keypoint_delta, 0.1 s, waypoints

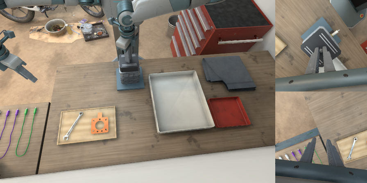R -514 586 356, 0 100 0, 91 0 -41, 33. L -36 597 492, 0 100 0, 44 0 90, 12. Base. Camera 813, 2 90 44, 100 -2 0

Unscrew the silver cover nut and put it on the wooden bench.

R500500500500499500500499500 L499501501485499489517499506 B500500499
